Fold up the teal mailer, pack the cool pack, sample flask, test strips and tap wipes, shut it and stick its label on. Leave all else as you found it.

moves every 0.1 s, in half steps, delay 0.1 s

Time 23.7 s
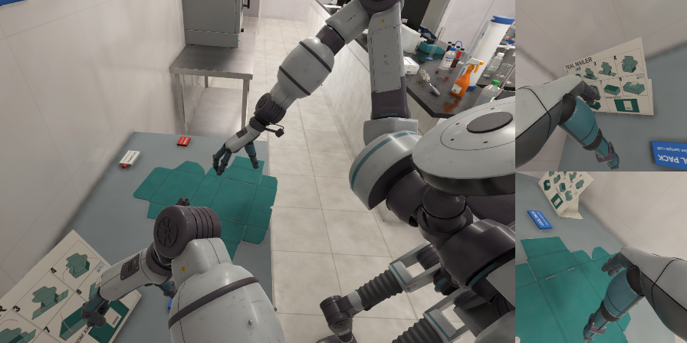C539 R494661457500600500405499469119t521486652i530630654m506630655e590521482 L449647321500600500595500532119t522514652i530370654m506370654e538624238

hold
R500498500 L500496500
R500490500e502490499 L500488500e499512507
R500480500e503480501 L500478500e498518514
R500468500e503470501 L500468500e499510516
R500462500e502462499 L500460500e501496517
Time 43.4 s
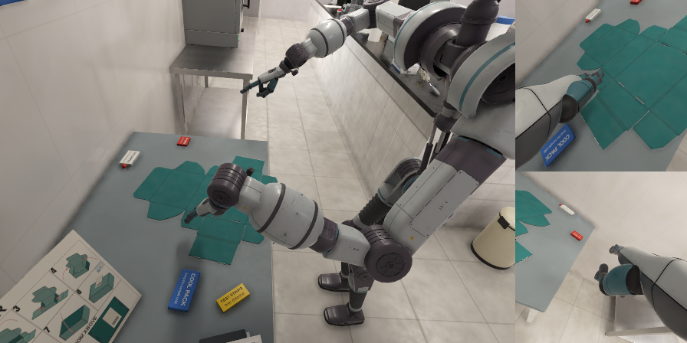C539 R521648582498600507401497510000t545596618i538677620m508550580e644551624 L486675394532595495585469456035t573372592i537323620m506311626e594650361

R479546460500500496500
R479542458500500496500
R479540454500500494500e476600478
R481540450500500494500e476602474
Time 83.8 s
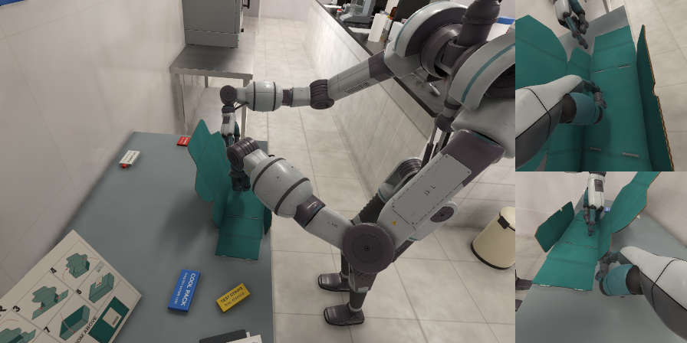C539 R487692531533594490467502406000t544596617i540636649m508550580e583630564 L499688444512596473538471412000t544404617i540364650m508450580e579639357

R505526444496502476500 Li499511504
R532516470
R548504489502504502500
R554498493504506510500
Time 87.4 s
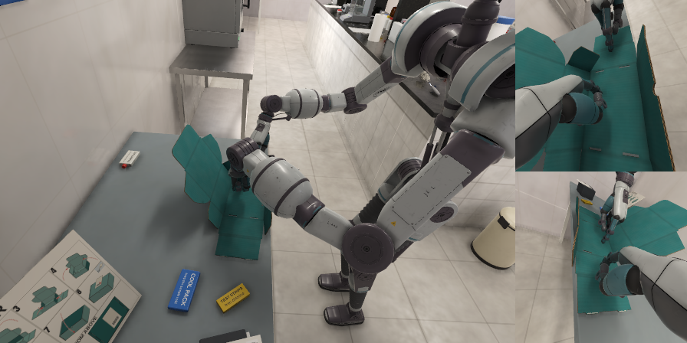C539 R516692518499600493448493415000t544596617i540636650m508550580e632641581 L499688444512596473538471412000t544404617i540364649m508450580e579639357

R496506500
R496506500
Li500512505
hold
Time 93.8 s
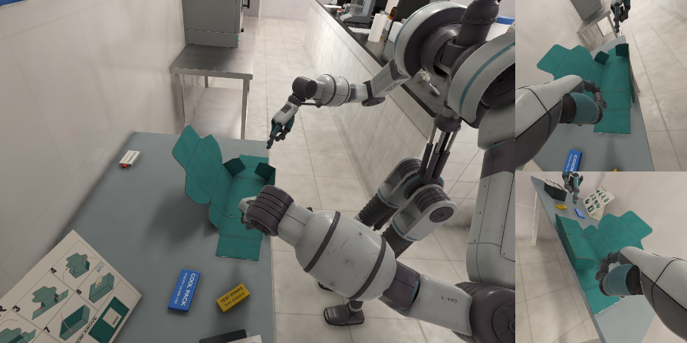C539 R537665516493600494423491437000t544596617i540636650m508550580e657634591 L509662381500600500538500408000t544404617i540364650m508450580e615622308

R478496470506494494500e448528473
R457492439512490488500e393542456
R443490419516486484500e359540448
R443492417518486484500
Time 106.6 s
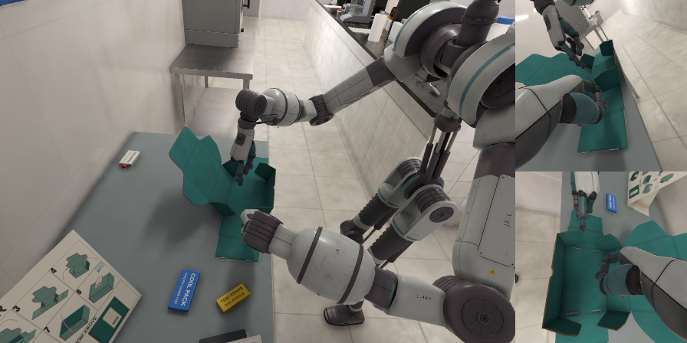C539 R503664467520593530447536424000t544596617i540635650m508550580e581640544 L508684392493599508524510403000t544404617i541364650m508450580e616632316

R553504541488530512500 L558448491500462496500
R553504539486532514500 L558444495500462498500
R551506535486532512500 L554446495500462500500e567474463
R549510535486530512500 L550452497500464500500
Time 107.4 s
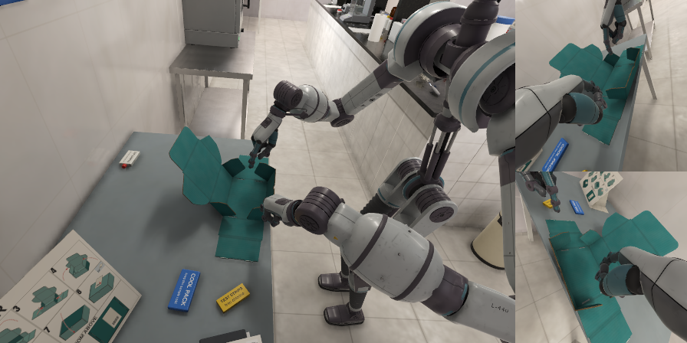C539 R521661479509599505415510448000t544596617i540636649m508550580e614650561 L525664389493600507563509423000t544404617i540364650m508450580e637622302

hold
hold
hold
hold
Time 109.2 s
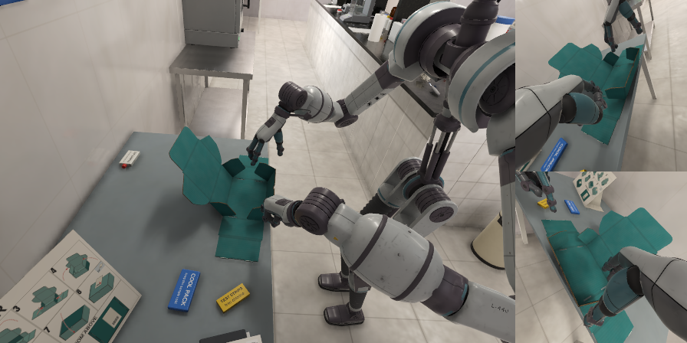C539 R523662480508600504413509451105t525498655i530630653m505616655e618651562 L525665389494600507563509423000t544404617i540364650m508450580e638622302

hold
hold
hold
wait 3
R500500498500502500500t500505501i500497501
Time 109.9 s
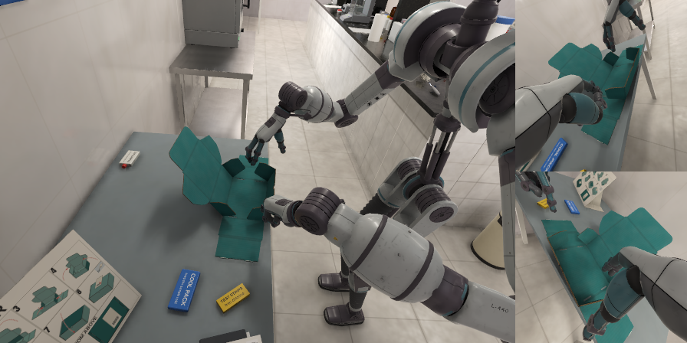C539 R523662480508600504413509451119t522486652i530630653m506630655e618651562 L525665389494600507563509423000t544404617i540364650m508450580e638622302

R502500490500508502500t500508501i500493501m500496500
R504502478500514504500t500510501i500490501m500493500
R508502472498516504500t499510500i500490500m500490500
R508500472500516504500t499511500i500491500m500490500
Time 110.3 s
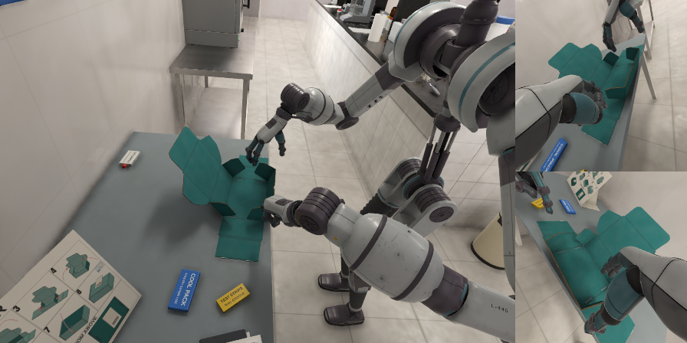C539 R523662478507600503410507457106t522496653i530620655m506625655e618652560 L525665389494600507563509423000t544404617i540364650m508450580e638622302

R506498472500518506500t500511500i500491500m500489500
R504500472500518506500t500511500i500490500m500489500
R506502472500518504500t500511500i500489500m500489500
R506502474500516504500t500511500i500489500m500490500
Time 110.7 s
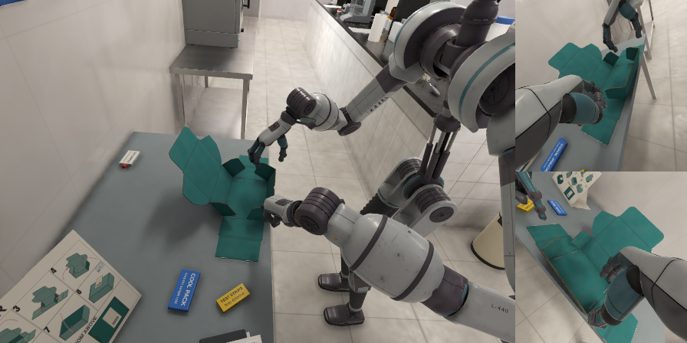C539 R524662472503600502405504468079t521510653i530607655m506610655e620656553 L525665389494600507563509423000t544404617i540364650m508450580e638622302

R506500472498516504500t500511500i500490500m500490500
R506500472498518506500t500509500i500490500m500489500
R506500472500518506500t500502500i500495500m500490500
R506502474500518504500t500501500i500496500m500495500
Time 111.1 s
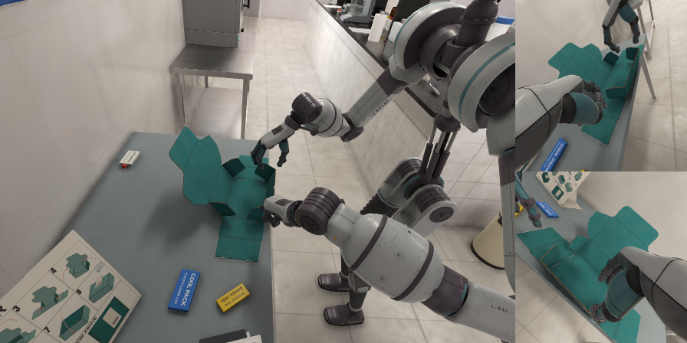C539 R525662466500600500402500481053t521522653i530594655m506597655e622660546 L525665389494600507563509423000t544404617i540364650m508450580e638622302

R506502472500516504500t500497500i500499500m499500500
R506502472500518504500t500506499i500494499m500498499
R506500472500518504500t500501500i500499500m500498500
R506500472500518504500t500501500i500499500m500499500
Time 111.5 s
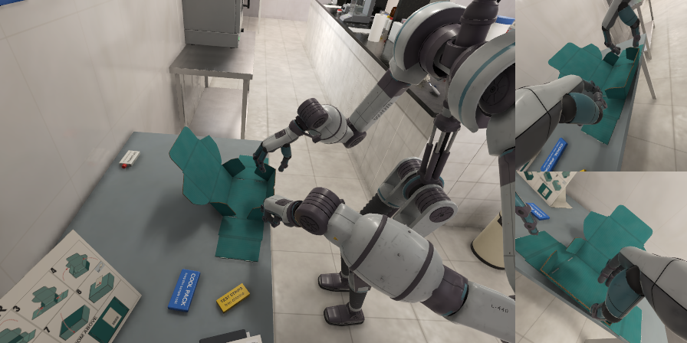C539 R526662460498600500400498493047t521524653i529590654m506593654e623663537 L525665389494600507563509423000t544404617i540364650m508450580e638622302

R506500472500516506500t501508499i500496499m500497499
R506504474500516506500t500501500i500501500m500499500
R506518478500514504500
R504532480500512502500m500501501
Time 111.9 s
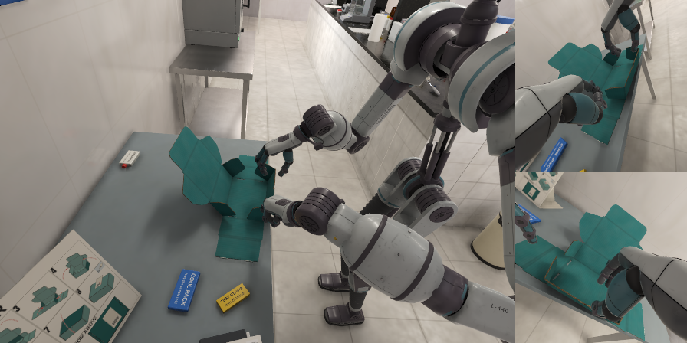C539 R527663455494600500400494505043t522527653i529589654m506591654e625665529 L525665389494600507563509423000t544404617i540364650m508450580e638622302

R504544488
R500548496
R500546502
R500540500e518498514
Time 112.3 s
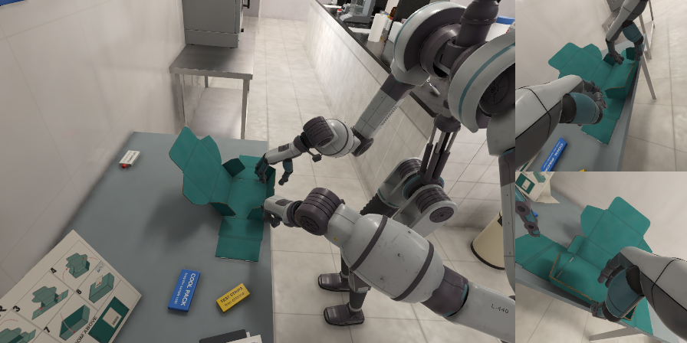C539 R528672453494600500401494509046t521525653i530591654m506592655e629667526 L525665389494600507563509423000t544404617i540364650m508450580e638622302

R502532500e514498512
R500526500e510500508
R502526500e512502506
R500522498e510500504
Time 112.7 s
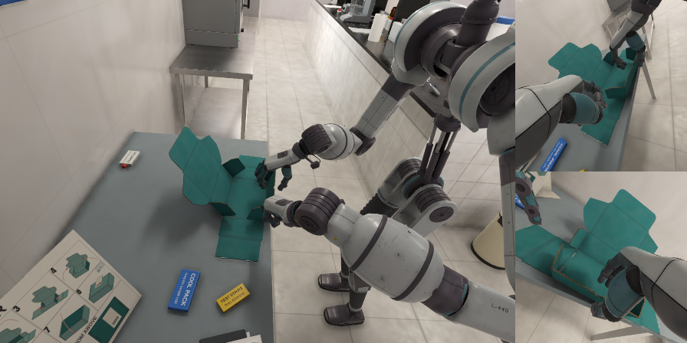C539 R528679453494600500401494509047t521525653i530591654m506592655e632667528 L526665389494600507563509423000t544404617i540364650m508450580e638622303

R500522500e510500504
R500524500e510502504
R500516500e506502504
hold
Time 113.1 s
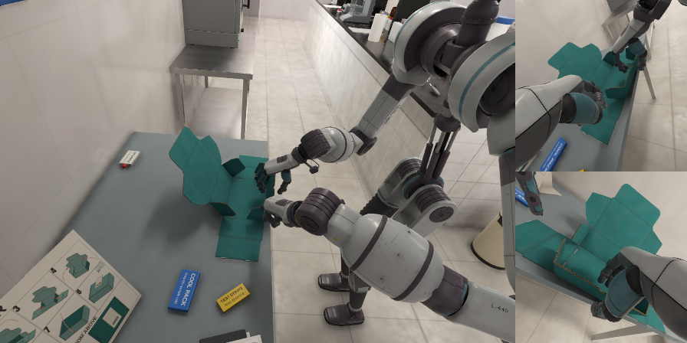C539 R528683453494600500401494509047t521525653i530591654m506592655e634667529 L526665389494600507563509423000t544404617i540364650m508450580e638622303

hold
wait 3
R498498500
hold
R498498500
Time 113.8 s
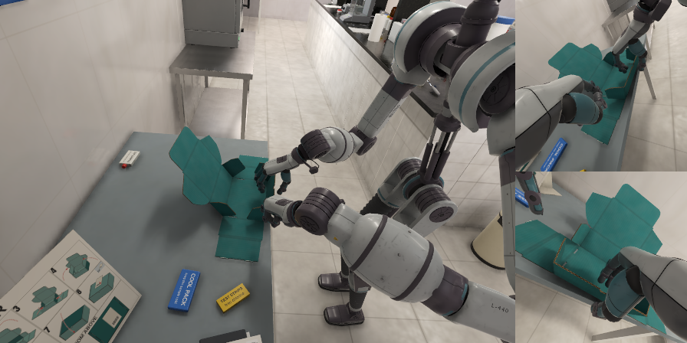C539 R527683453493600500401493509047t521525653i530591654m506592655e634667529 L525665389494600507563509423000t544404617i540364650m508450580e638622303

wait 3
Rt500503500i500498500m500497500
Rt500505500i500495500m500495500
Rm500495500
Rt500504500i500495500m500495500
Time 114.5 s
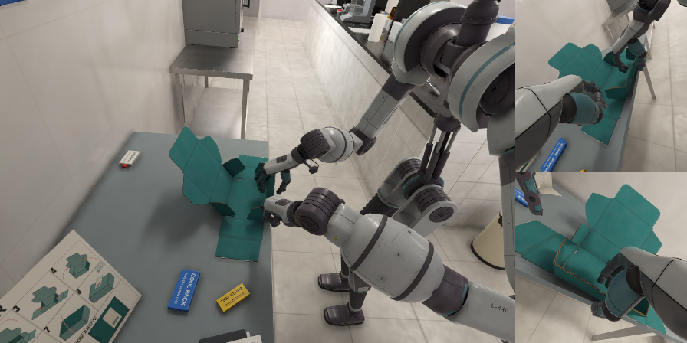C539 R527683453493600500401493509042t521527653i529589655m506589655e634667529 L525665389494600507563509423000t544404617i540364650m508450580e638622303

Rt500503500i500495500m500495500
Rt500503500i500495500m500495500
Rt500503500i500495500m500495500
Rt500503500i500495500m500495500
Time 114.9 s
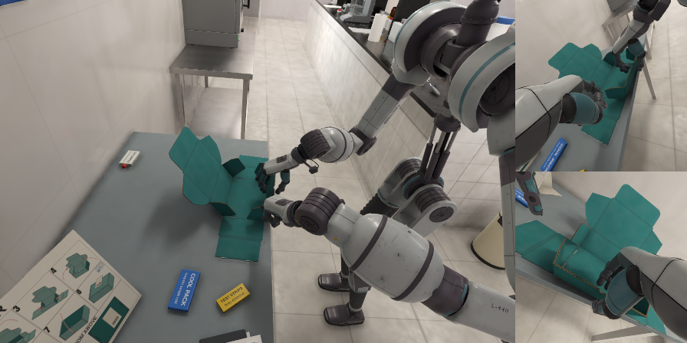C539 R527683453493600500401493509031t522531653i529582655m506583655e634667529 L525665389494600507563509423000t544404617i540364650m508450580e638622303

Rt500504500i500495500m500495500
Rt500504500i500495500m500495500
Rt500504500i500495500m500494500
Rt499504500i500495500m500494500
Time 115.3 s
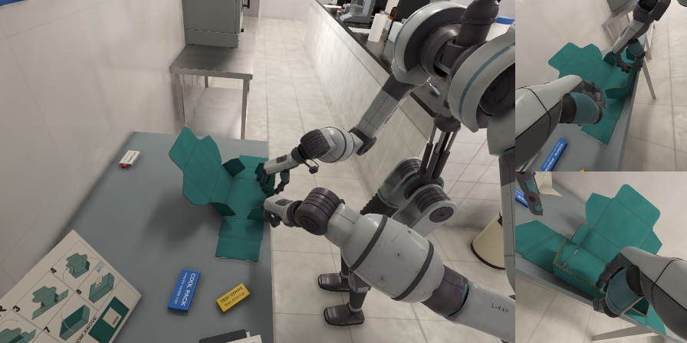C539 R527683453493600500401493509020t522535653i529576655m506576655e634667529 L525665389494600507563509423000t544404617i540364650m508450580e638622303

Rt499504500i500495500m500494500
Rt500504500i500495500m500494500
Rt500504500i500494500m500494500
Rt500504500i500494500
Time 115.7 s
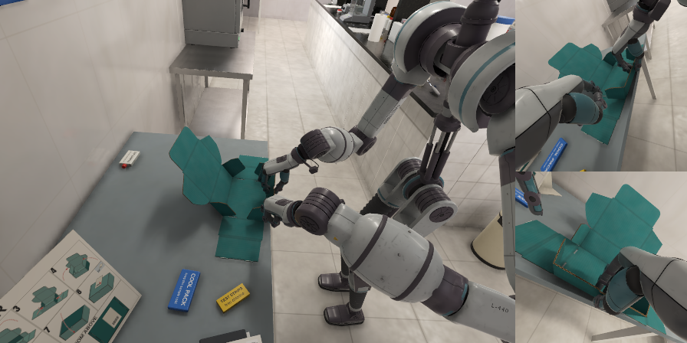C539 R527683453493600500401493509009t521540653i529570655m506568655e634667529 L525665389494600507563509423000t544404617i540364650m508450580e638622303

Rt500505500
Rt500503499i500497499m500498499
Rt502516494i500489495m500493496
Rt503528488i499481491m501489494
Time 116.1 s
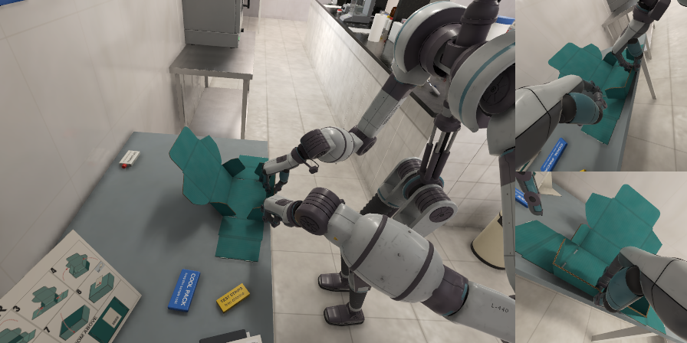C539 R527683453493600500401493509002t521543653i529565655m506566655e634667529 L525665389494600507563509423000t544404617i540364650m508450580e638622303

Rt504534485i499478489m501488493
Rt504532486m501488494
R500500500
hold
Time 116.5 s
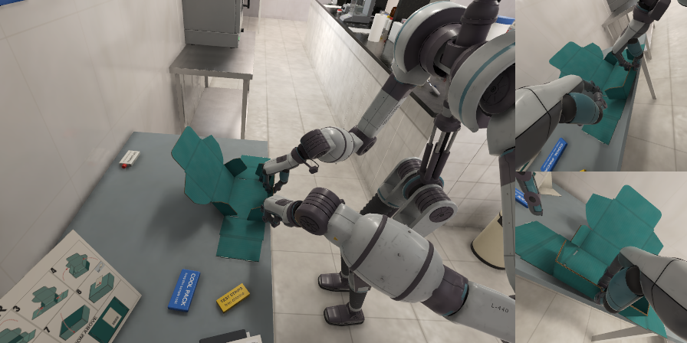C539 R527683453493600500401493509000t521546652i529563654m505564654e634667529 L525665389494600507563509423000t544404617i540364650m508450580e638622303

hold
hold
R486498500
R478496502
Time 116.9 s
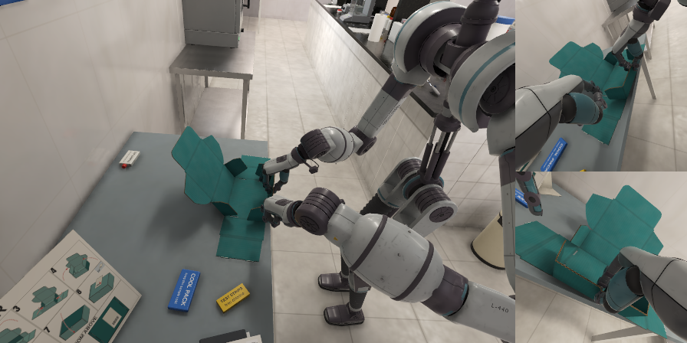C539 R527683453493600500401493509000t521546652i529563654m505564654e634667529 L525665389494600507563509423000t544404617i540364650m508450580e638622303

R500496504500498500500
R534500505500494500500
R554500507500490500500
R556498509500490500500e537496537
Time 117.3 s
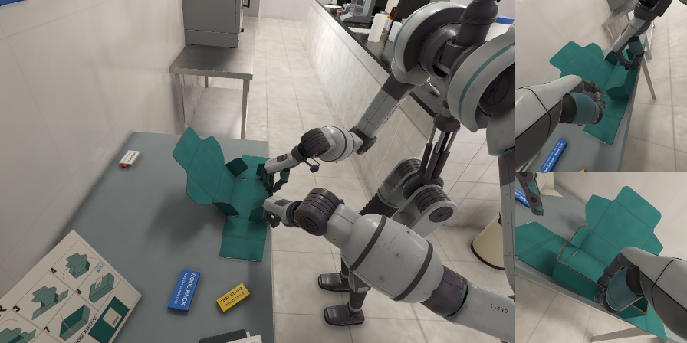C539 R529682454493600500400493507000t521546652i529563654m505564654e634667530 L525665389494600507563509423000t544404617i540364650m508450580e638622303

R546498507e530494532
R532502506500496500500e522496522
R516502500
R508504500500498498500
